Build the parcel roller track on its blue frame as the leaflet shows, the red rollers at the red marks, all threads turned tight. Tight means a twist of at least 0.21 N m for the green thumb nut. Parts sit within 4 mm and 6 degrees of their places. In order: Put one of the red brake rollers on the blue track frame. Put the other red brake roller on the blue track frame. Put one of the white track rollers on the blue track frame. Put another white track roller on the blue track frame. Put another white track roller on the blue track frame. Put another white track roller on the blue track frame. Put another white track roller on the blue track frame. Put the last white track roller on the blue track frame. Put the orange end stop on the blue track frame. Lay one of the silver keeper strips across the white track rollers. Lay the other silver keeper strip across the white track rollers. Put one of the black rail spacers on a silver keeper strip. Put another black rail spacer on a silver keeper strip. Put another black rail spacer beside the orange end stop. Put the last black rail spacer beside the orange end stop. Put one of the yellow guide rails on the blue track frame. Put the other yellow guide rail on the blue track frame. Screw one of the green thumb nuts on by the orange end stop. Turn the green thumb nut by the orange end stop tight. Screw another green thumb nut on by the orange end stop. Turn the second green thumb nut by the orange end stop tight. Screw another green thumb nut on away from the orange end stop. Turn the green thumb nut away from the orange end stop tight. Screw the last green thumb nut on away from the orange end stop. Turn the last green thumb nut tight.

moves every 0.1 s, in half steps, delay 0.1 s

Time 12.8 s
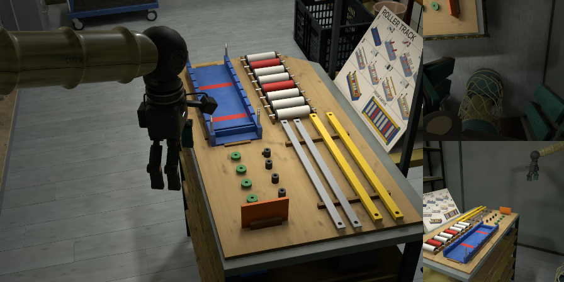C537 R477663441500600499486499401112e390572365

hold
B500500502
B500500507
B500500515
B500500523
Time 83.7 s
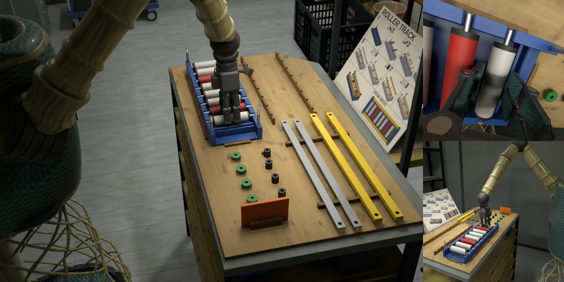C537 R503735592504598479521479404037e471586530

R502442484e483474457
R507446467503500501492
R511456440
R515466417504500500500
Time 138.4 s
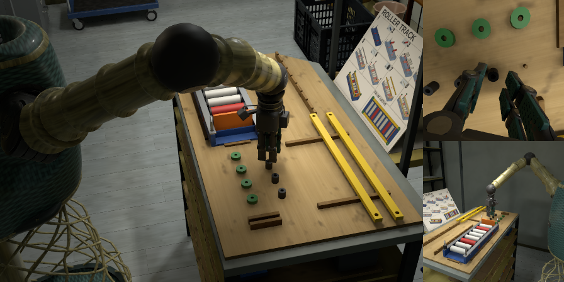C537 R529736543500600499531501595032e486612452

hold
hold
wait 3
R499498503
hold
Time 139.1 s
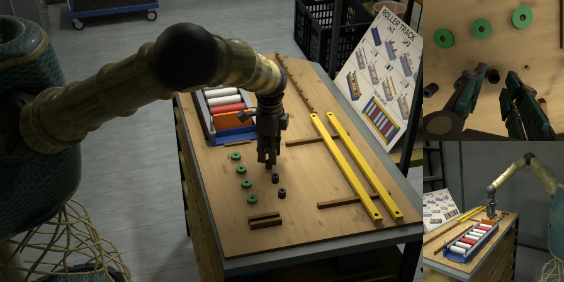C537 R528737543500600499531501595032e486612453

R499500503
hold
hold
R500512500
R500524500
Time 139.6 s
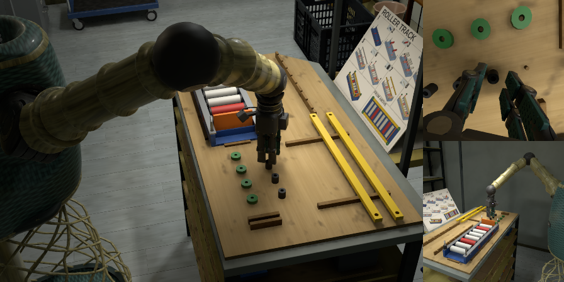C537 R528737543500600499531501595032e486612453

R501530502
R499526503
R498516501
hold
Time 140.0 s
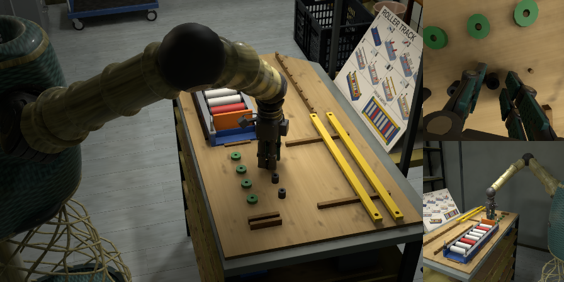C537 R528743543500600499531501595032e488614455

hold
R498498501500500500468
hold
hold
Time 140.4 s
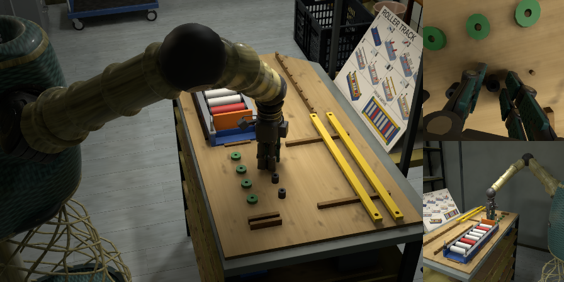C537 R528743543500600499531501595020e488614455

hold
hold
hold
R500488500
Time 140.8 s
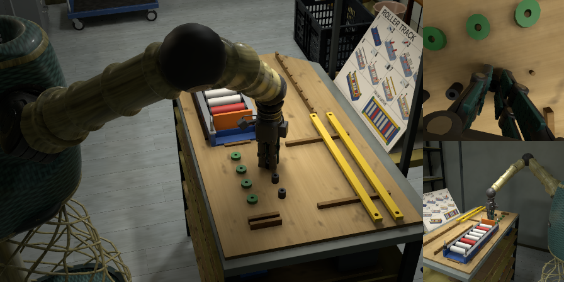C537 R528743543500600499531501595015e488614455

R499476503
R497458508e487488488
R490444519e483482494
R480436542e484470515
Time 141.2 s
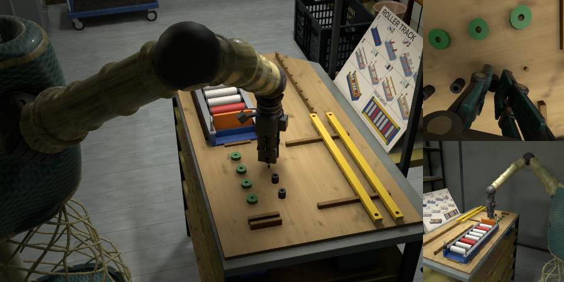C537 R528737544500600499531501595015e486612454

R469438564e491464538
R463448581e498462556
R460456591e500464566
R457464594e500468573
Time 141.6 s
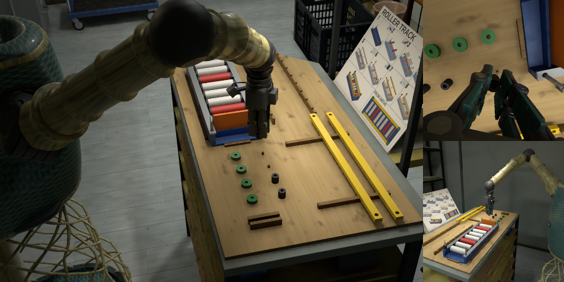C537 R521724558500600498531501595015e484605461

R455468595e501472575
R456472596e502474577
R457476598e501476581
R456480596e499480582
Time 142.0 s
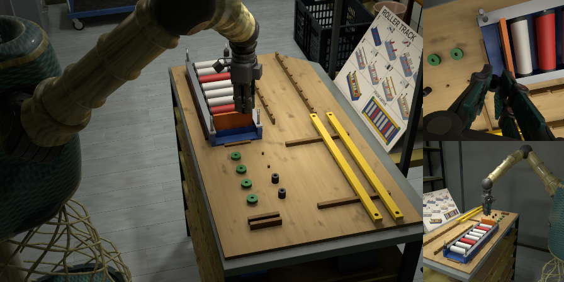C537 R512718579500600498531502595015e484598478

R456480596e498484582
R456482596e496486583
R455484599e495488586
R455486599e493492586
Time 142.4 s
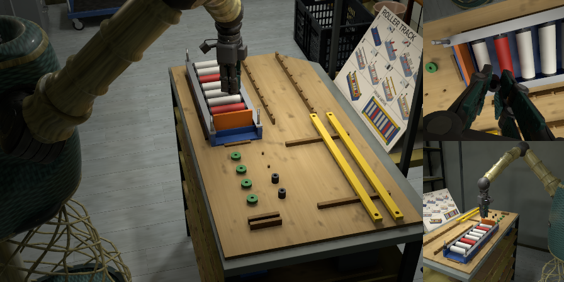C537 R502713603500600498531501595015e483593502

R455490599e491494587
R456490596e488498586
R457490598e486500585
R455492599e486504585
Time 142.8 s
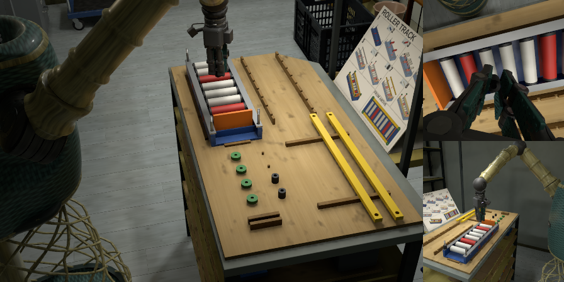C537 R493711621500600498531502595015e481593517

R455494599
R456494596
R454496597
R455498599
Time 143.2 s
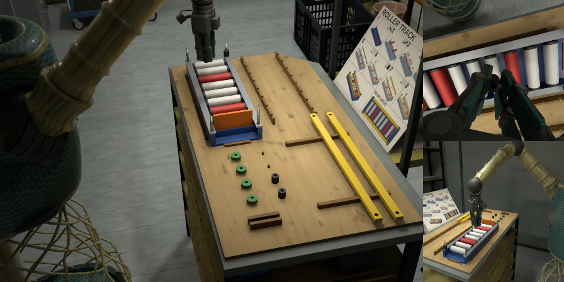C537 R484710643500600498531502595015e477594536

R455500599e479520585
R457504598e479524583
R456506596e474526583
R458508591e473528579
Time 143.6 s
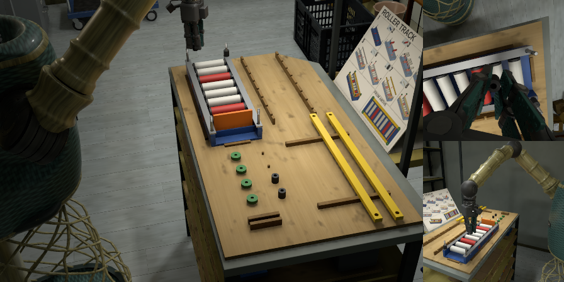C537 R473710667500600498531502595015e471599560

R462512583e476530571
R473518562
R483522539
R492522518
